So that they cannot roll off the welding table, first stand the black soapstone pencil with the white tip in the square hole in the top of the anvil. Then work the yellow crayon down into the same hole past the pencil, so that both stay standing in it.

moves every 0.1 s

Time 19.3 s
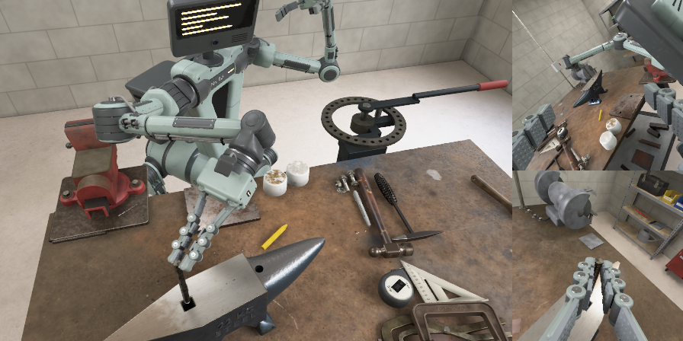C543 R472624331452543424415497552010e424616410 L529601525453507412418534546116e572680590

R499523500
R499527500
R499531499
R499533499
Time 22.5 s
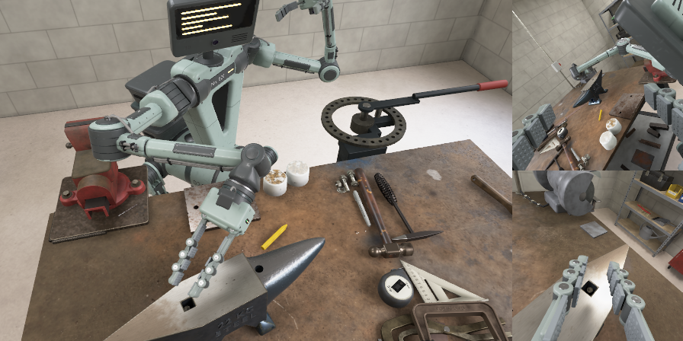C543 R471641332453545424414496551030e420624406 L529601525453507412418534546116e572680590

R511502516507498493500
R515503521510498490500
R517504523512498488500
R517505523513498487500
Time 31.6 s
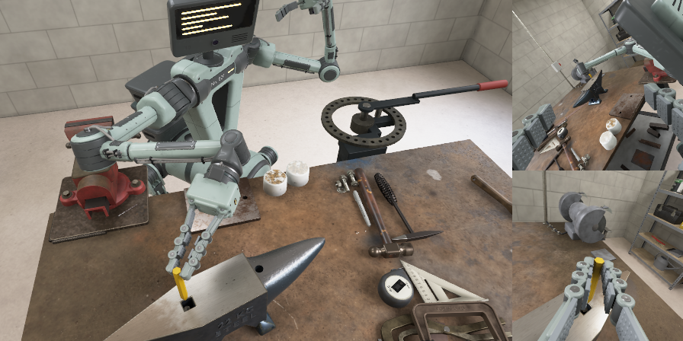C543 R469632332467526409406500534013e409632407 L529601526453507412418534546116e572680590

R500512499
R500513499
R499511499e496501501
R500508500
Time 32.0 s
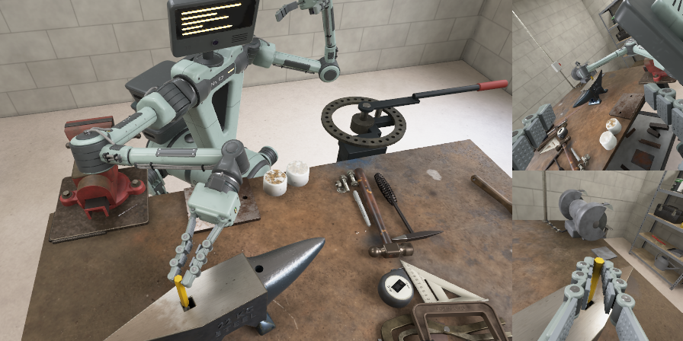C543 R469637332467526409406500534013e408634407 L529602525453507412418534546116e572680590

R500506501
R500505500
R500503500
R501501500500500501500
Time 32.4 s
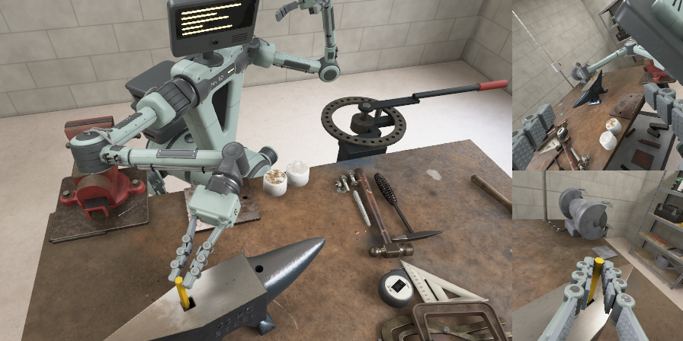C543 R469638332467525409406500534013e407634407 L529601526453507412418534546116e572680590

R502502499499499501500
R502502499498500501500
R502502500497500502500
R501502500497500501500
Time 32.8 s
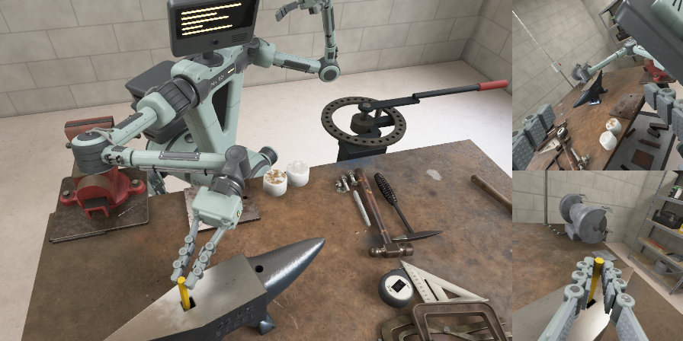C543 R470639332466520408406499534013e408634406 L529602526453507412418534546116e572680590

R500502501497500499500
R499502502497500499500
R499502501498500499500
R499500500
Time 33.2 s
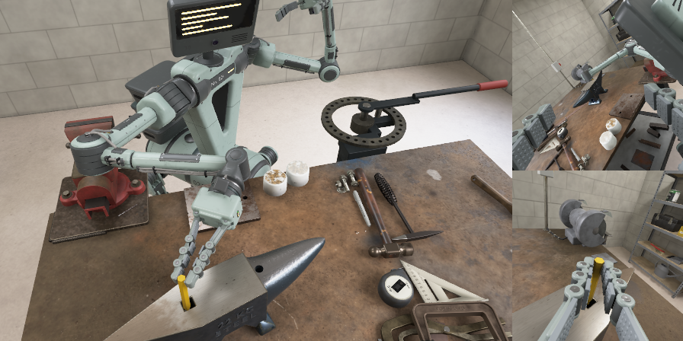C543 R470639333467517407406501534013e407635406 L529601526453507412418534546116e572680590

R500499500
R500496500
R500492501502500500500
R501491501504500499500
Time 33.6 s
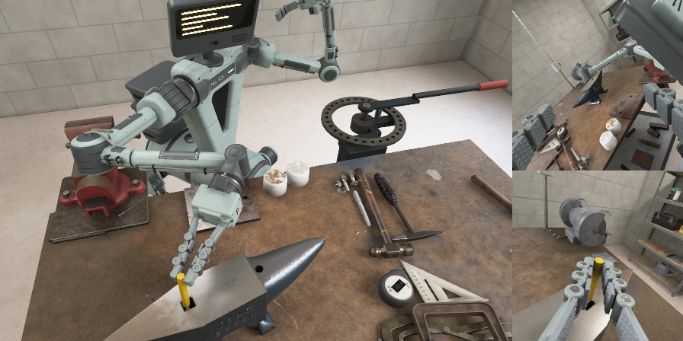C543 R470637333467520408406501534013e407635407 L529601525453507412418534546116e572680590

R501491501505500499500
R501494501504500500500
R500496501503500500500
hold
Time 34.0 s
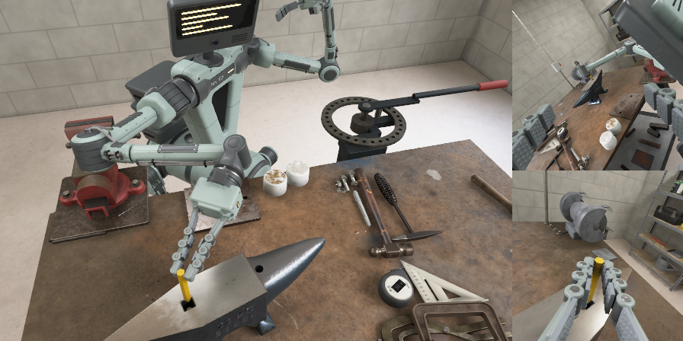C543 R470634333467525409406499534013e408633407 L529601525453507412418534546116e572680590

hold
hold
hold
R500500500501500499500
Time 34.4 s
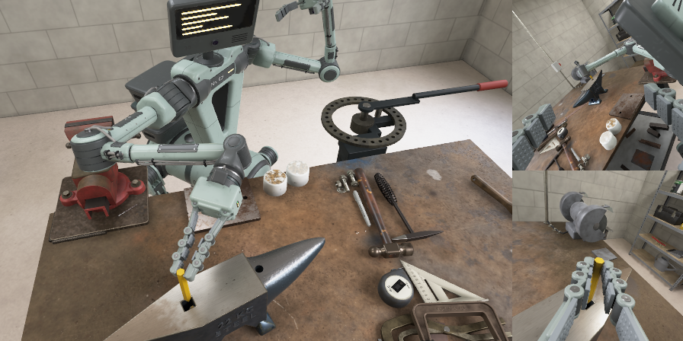C543 R470634333467525409406500534013e408633407 L529601525453507412418534546116e572680590

R499501497503500496500
R497502495504500494500
R495504494505500492500
R496506494505500491500
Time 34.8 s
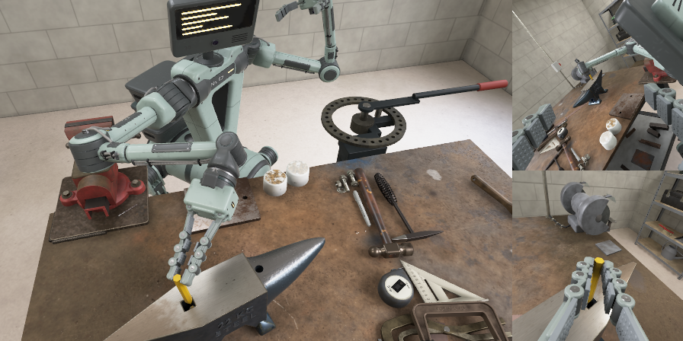C543 R469636331470535411406507534013e407633407 L529601525453507412418534546116e572680590

R498506495503500494500
R499506498501500497500
R500505500
R501504500
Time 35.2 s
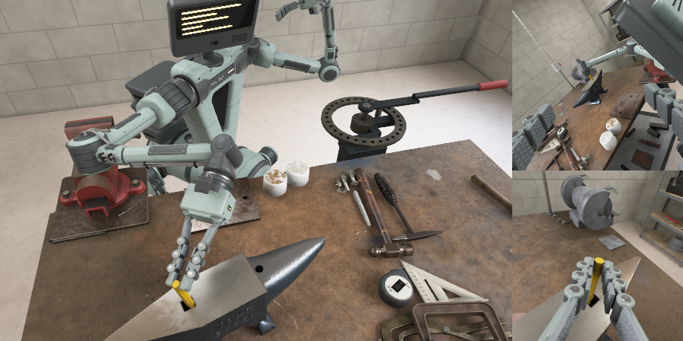C543 R469638330472538412407511535013e406635407 L529601525453507412418534546116e572680590

R501503500
R500502500
R501502501500500502500
R502502501499500504500
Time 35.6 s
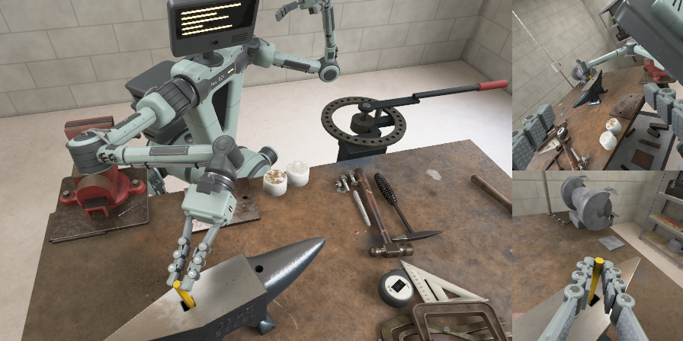C543 R469638331471536411407509534013e407635407 L529601526453507412418534546116e572680590

R503502501497500506500
R503502501496500508500
R503502501496500509500
R503503501496500508500
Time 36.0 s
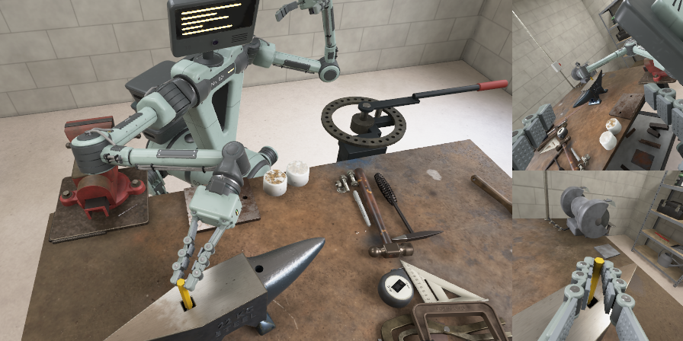C543 R470638331467526409406501534013e408634406 L529602526453507412418534546116e572680590

R502503501497500507500
R502503501498500505500
R501502500499500503500
R500502500500500502500
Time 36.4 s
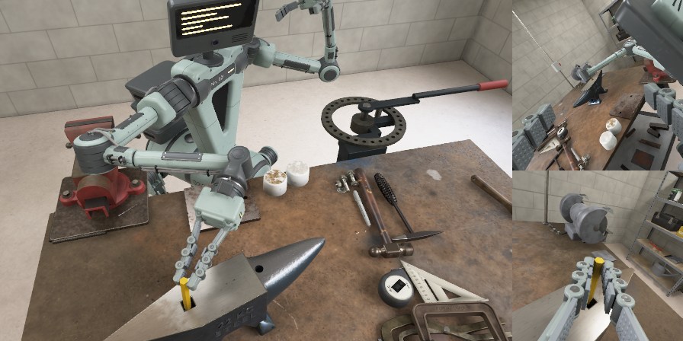C543 R471639332466521408406496534013e409634406 L529602526453507412418534546116e572680590

R500501500
R500500500
R500498500
R500497500
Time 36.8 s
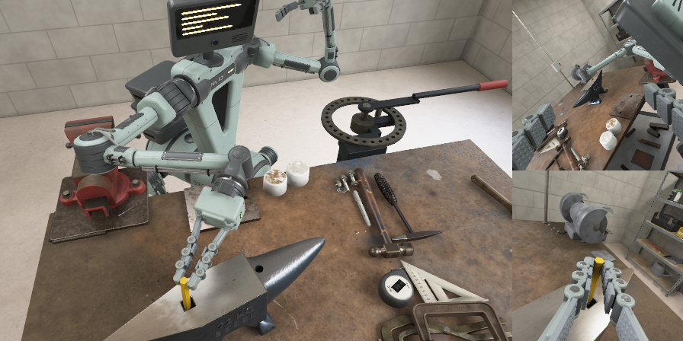C543 R471638332466521408406495534013e409634406 L529602525453507412418534546116e572680590

R499496501501500498500
R498497502502500496500
R499499503502500496500
R500502503502500497500
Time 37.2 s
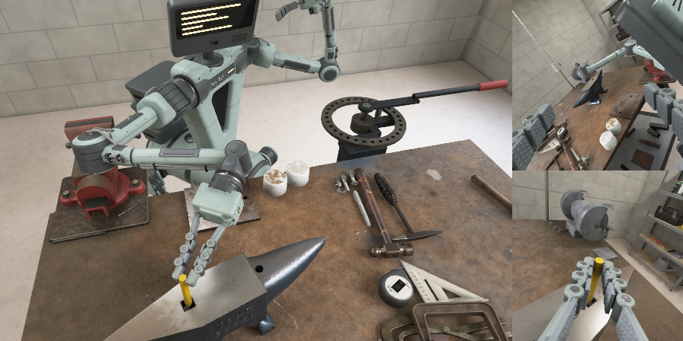C543 R471638333467525409406499534013e409634406 L529601526453507412418534546116e572680590

R500504502
R500505501
R500505500
R500504500
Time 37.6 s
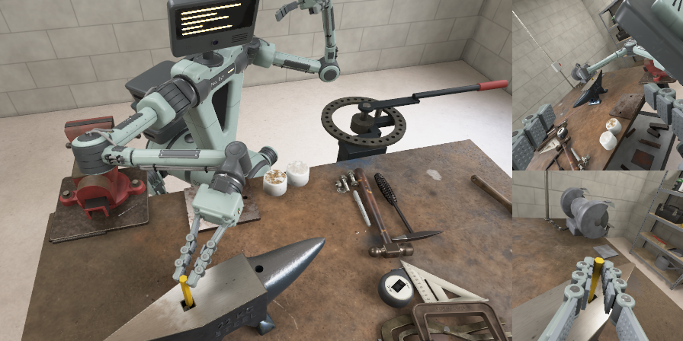C543 R471639333467526409406499534013e408634406 L529601526453507412418534546116e572680590

hold
hold
hold
R501501499502500500500
R501500498504500502500e503492501
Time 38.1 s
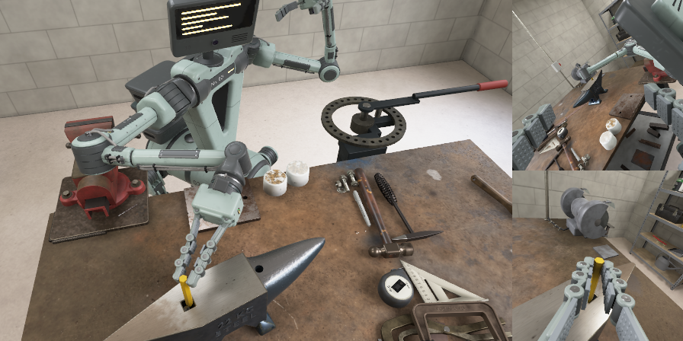C543 R471639333467526409406499534013e408634406 L529601526453507412418534546116e572680590

R502500497506500503500
R502499497507500503500
R502499497506500503500
R501500497504500503500
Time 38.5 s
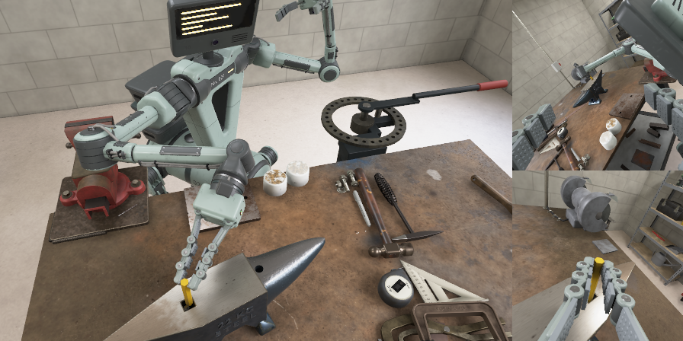C543 R472639331466533412406492534013e411631407 L529602525453507412418534546116e572680590

R500500499500500501500
R498500501496500498500
R497500502494500496500
R498500502493500496500
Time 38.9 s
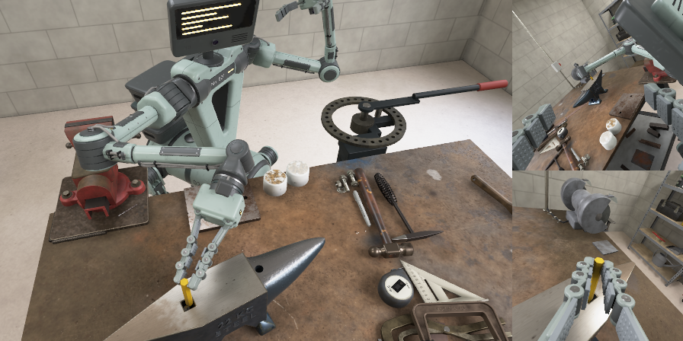C543 R471639332466531411406495534013e410632406 L529601526453507412418534546116e572680590

R498501502495500498500
R499501501497500499500
R499502500498501499500
R500503500
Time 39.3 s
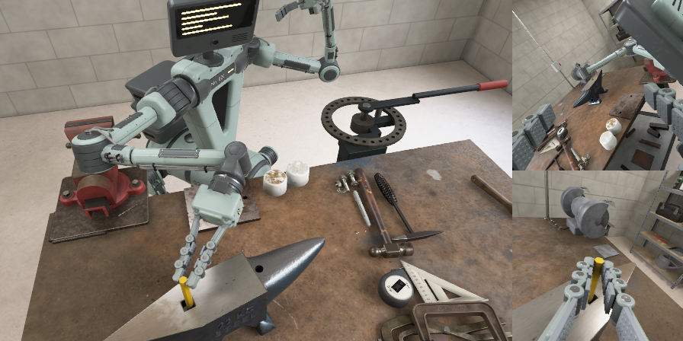C543 R471639333467526409406500534013e408634406 L529601526453507412418534546116e572680590

R500504501
R500506501
R500508502
R500509502
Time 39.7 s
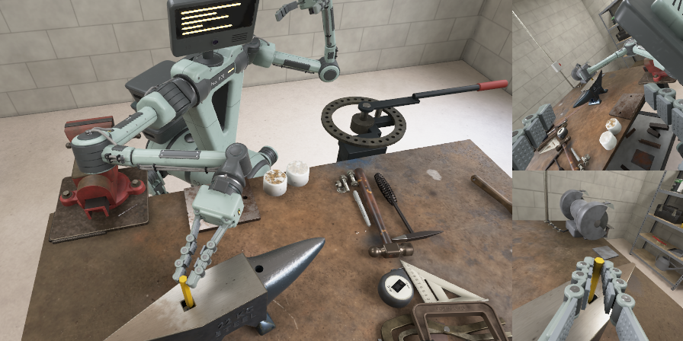C543 R471639333467524409406501534013e408634406 L529601526453507412418534546116e572680590

R500511501
R500501498502500500500
hold
hold
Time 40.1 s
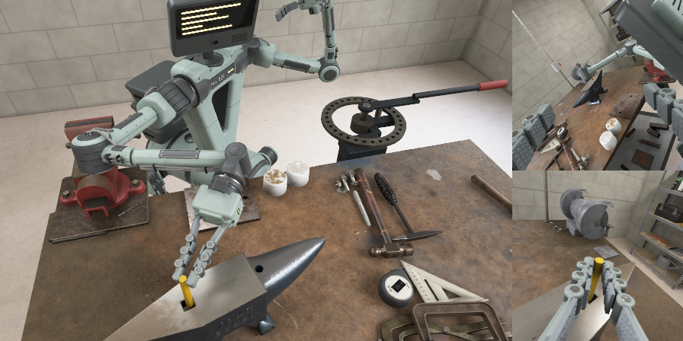C543 R471639333467525409406501534013e408634406 L529602525453507412418534546116e572680590

R500501500500500501500
hold
hold
R500500500503500501500
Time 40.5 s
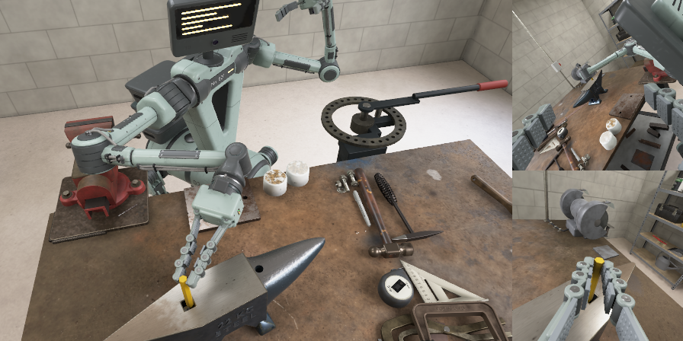C543 R471639333467525409406500534013e408634406 L529601526453507412418534546116e572680590

R501499499504500502500
R502498497506500504500
R503498495509500505500
R503499494511500506500
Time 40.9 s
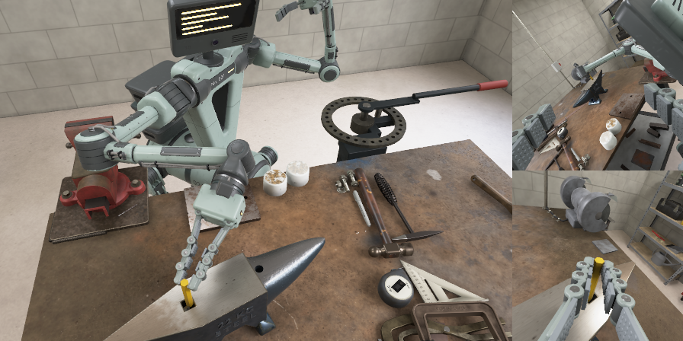C543 R472639331465534413406491534013e411631406 L529601525453507412418534546116e572680590

R502500493511499507500
R501500494508499505500
R500500495505500503500
hold
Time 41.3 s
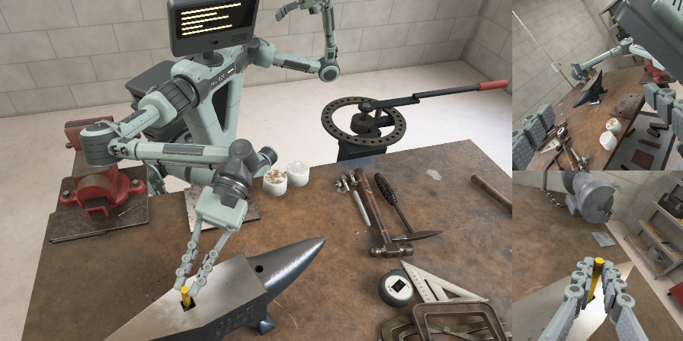C543 R472639329463541417407481532013e415628406 L529601526453507412418534546116e572680590

hold
hold
hold
hold
R499501501499500499500
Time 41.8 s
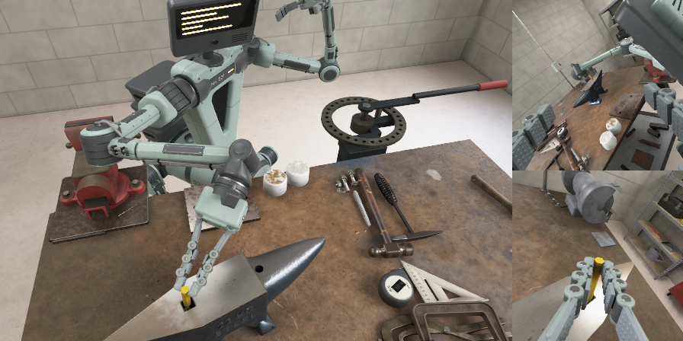C543 R472639329463541417407481532013e415628406 L529601526453507412418534546116e572680590

R498501502496500498500
R497500503494500497500
R497500504493500496500
R497501505493500496500
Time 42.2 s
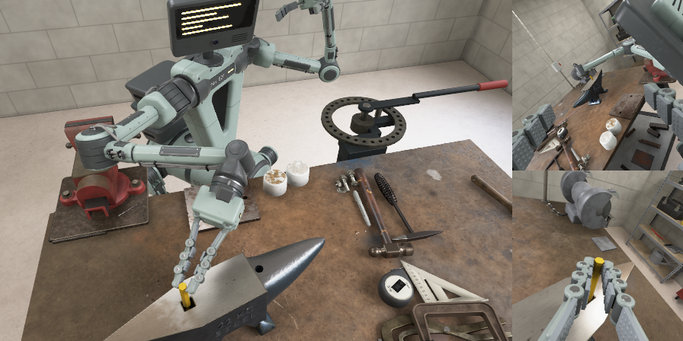C543 R471639330465535413406489533013e412631406 L529601526453507412418534546116e572680590

R498501505493500496500
R498501504493500496500
R498501504493500497500
R498502504494500497500
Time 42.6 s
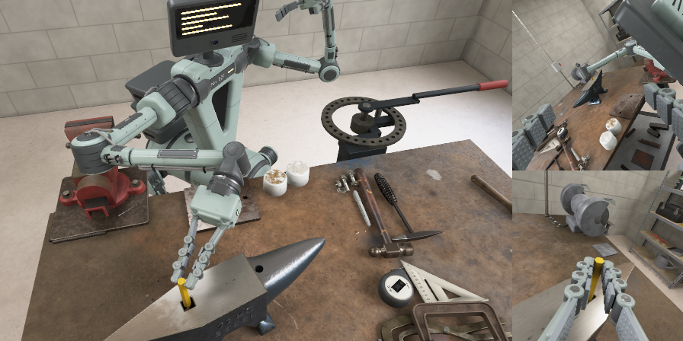C543 R470640332467527410406498533013e408634406 L529601526453507412418534546116e572680590

R499503503
R501503501
R502503501500501500500
R502503501
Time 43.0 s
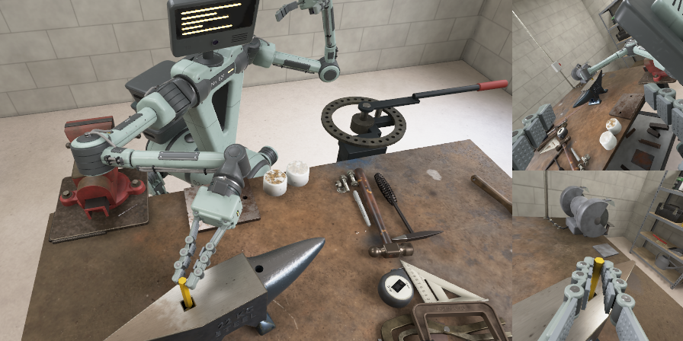C543 R470641333467526409406499534013e408635406 L529601525453507412418534546116e572680590

R501503500
R500504500
R500504500
R500504500
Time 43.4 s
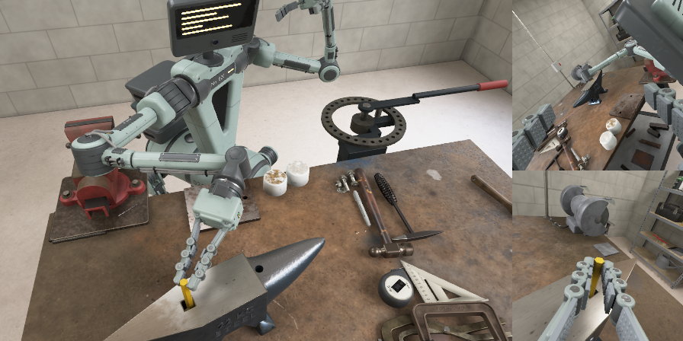C543 R471643333467526409406499534013e408635406 L529601526453507412418534546116e572680590

R500504500
R500503501
R500502502498500501500
R501502503496500501500
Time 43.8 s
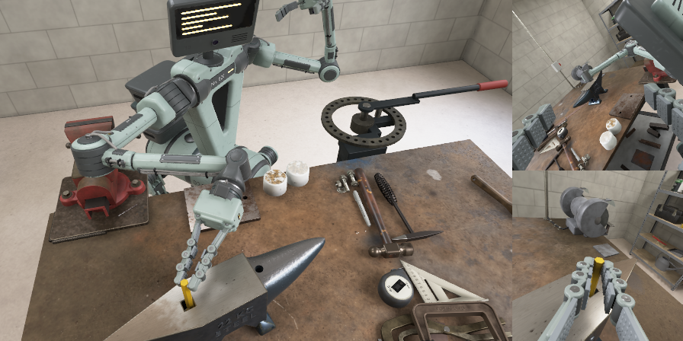C543 R471643334467523408406500534013e408636406 L529601526453507412418534546116e572680590

R501501502496500501500
R501500502497500501500
R501502502499500501500
R500504502
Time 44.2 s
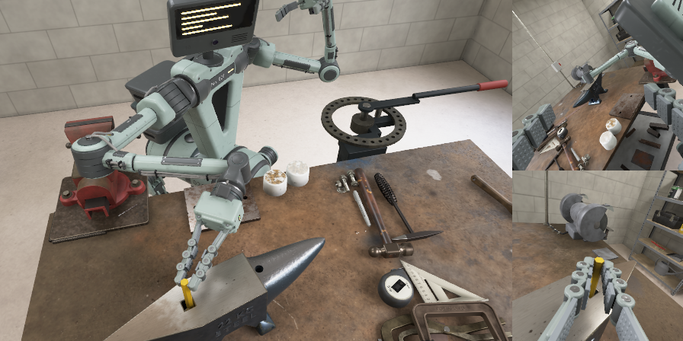C543 R471643334467519408406500534013e408637406 L529601525453507412418534546116e572680590

R500505501503500500500
R500506500504500500500
R500506501502500500500
R500506502500500501500
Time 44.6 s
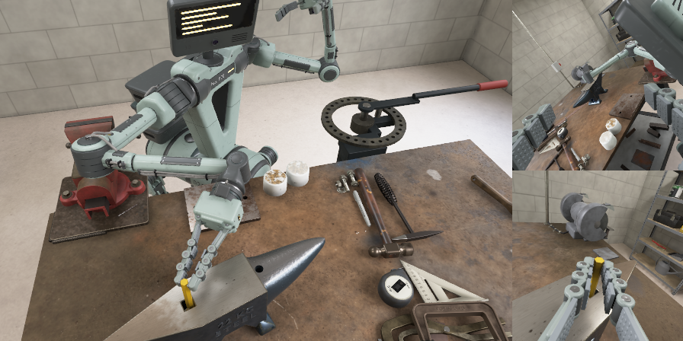C543 R471643334467519408406501534013e407637406 L529601526453507412418534546116e572680590

R501505502
hold
R500505501
R500506501
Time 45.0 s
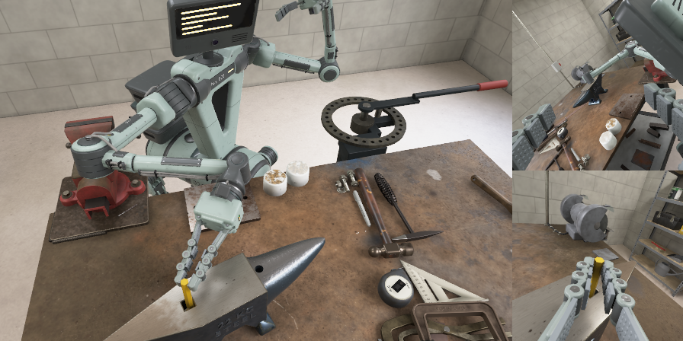C543 R471644334467519407406500534013e407637406 L529602526453507412418534546116e572680590

R500508501503501500500
R500509500504501500500
R500501499500500500500
hold
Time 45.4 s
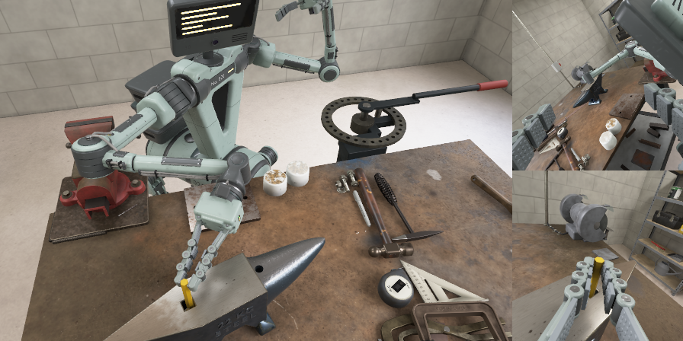C543 R471644334467519407406501534013e407637406 L529602526453507412418534546116e572680590

hold
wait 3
R501500501
R501499502500500501500
R502498504
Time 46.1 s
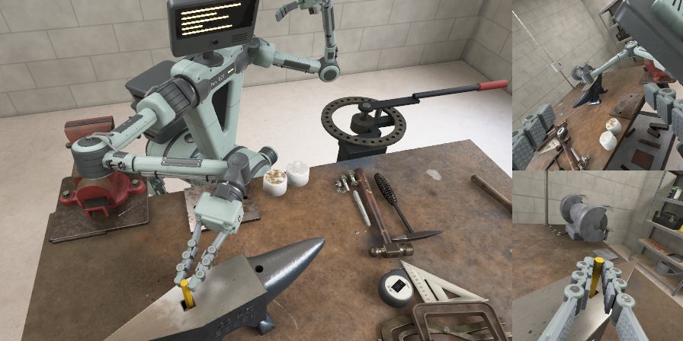C543 R471644334467518408406500534013e407637406 L529601525453507412418534546116e572680590

R501496504500500501500
hold
R501498503
R501500503500500500500
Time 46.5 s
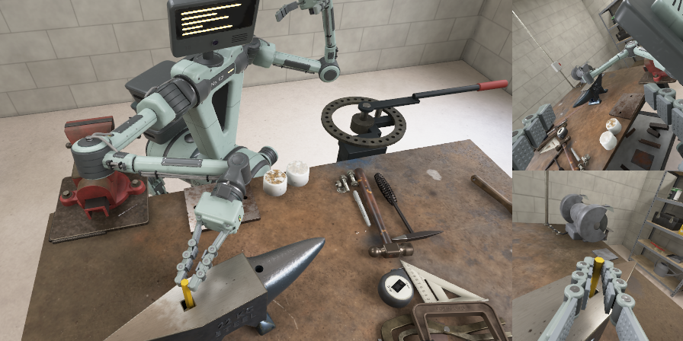C543 R471644334467518408406499534013e407637406 L529601525453507412418534546116e572680590

R501502502502500499500
R501503501504500499500
R500505500506500499500
R500507499506500499500
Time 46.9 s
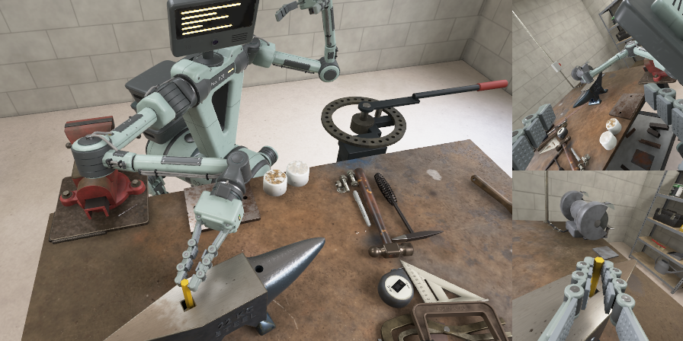C543 R471644334467522408406500534013e408637406 L529601526453507412418534546116e572680590

R500509499
R500507500
R500505501501500500500
R500506500
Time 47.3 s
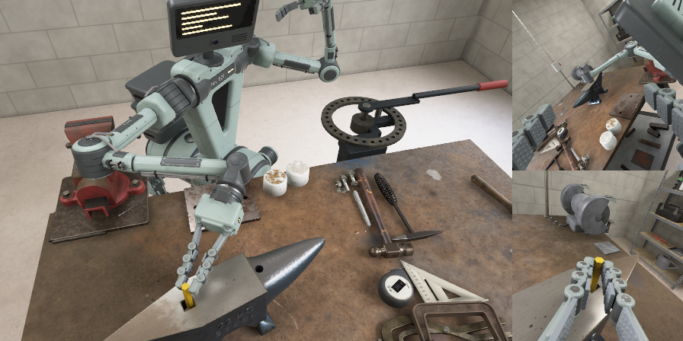C543 R471646333467525409406499534013e408637406 L529601526453507412418534546116e572680590

R500507500
R500506500
R500506501
R500507500
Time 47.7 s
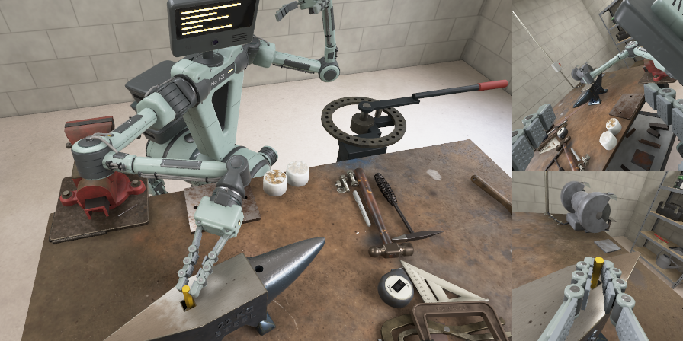C543 R471649333467525409406499534013e407638406 L529601526453507412418534546116e572680590

R500507500
R500506500
R500506500
R500506500
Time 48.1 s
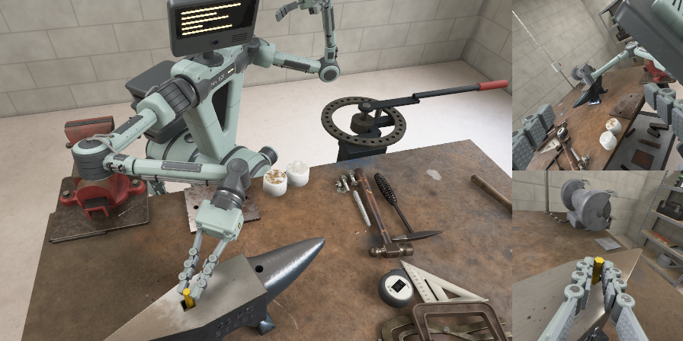C543 R471651333467526409406499534013e407638406 L529601526453507412418534546116e572680590

R500506501
R500505501
R500504500
hold
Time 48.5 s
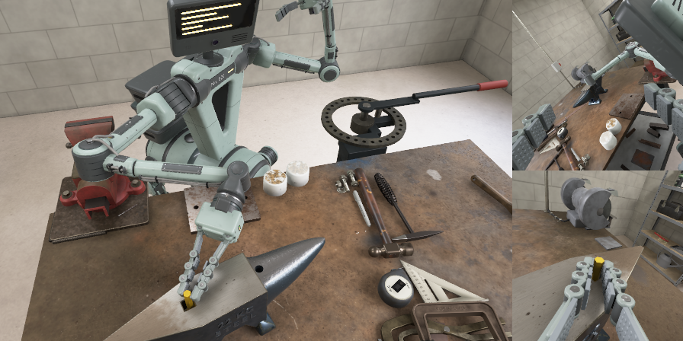C543 R471652333467526409406499534013e407639406 L529601526453507412418534546116e572680590

hold
R500501500500500500527
hold
hold
hold
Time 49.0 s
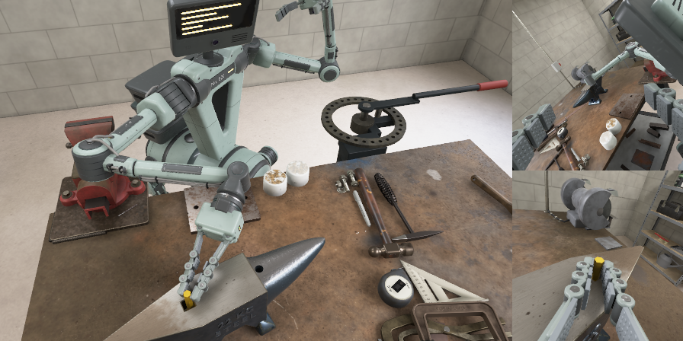C543 R471653333467525409406500534013e407639406 L529601526453507412418534546116e572680590

hold
hold
hold
hold
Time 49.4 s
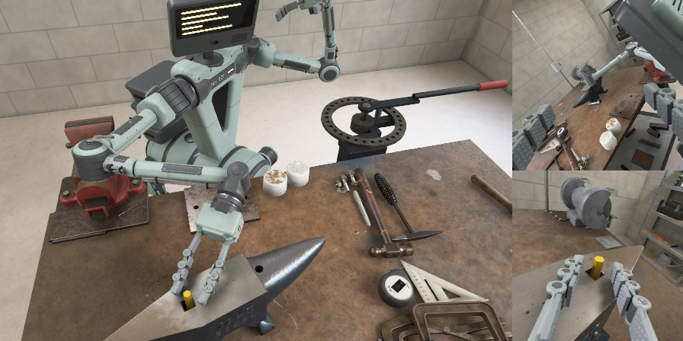C543 R471653333467526409406499534040e407639406 L529601526453507412418534546116e572680590

R500499501
R501497502
R502494505
R503488509
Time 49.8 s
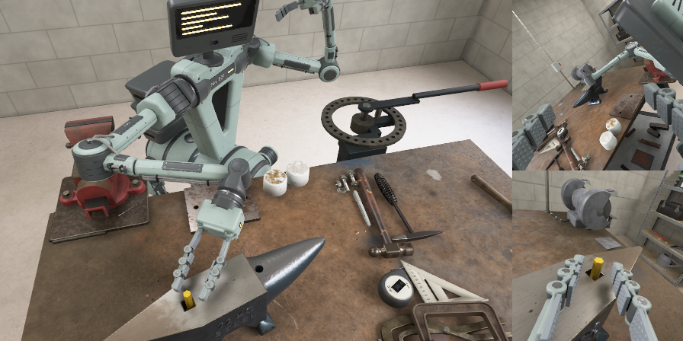C543 R471651335467526409406499534040e407639406 L529601525453507412418534546116e572680590

R505483514
R507478519
R508475523
R508476524e507483502
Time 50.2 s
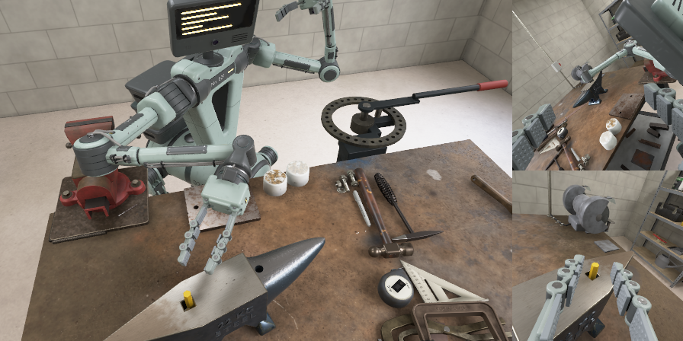C543 R474641344468526409406499533040e409635406 L529601525453507412418534546116e572680590

R508479521e508484502
R505485515
R503492509
hold
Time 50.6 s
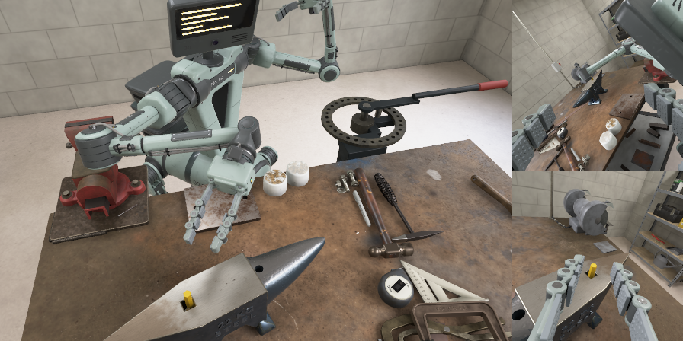C543 R477635350467526409406499534040e412630406 L529601525453507412418534546116e572680590

R501499501
hold
hold
hold
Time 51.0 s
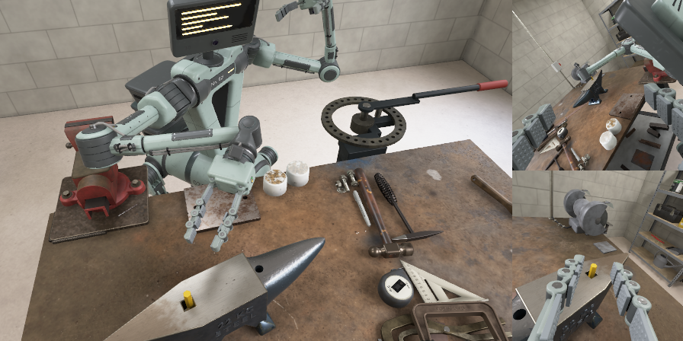C543 R477635350467526409406499534040e412630406 L529601526453507412418534546116e572680590

hold
hold
hold
hold
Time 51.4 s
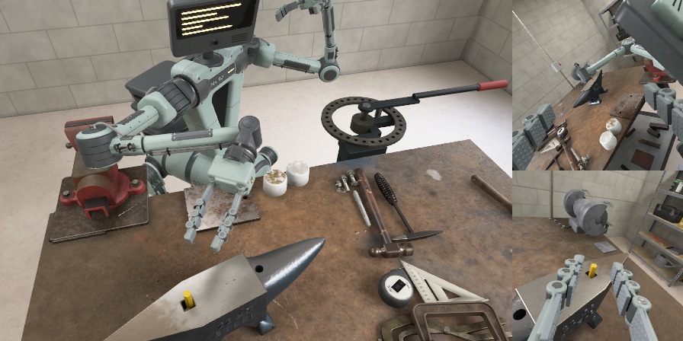C543 R477635350467526409406499534040e412630406 L529601526453507412418534546116e572680590

done
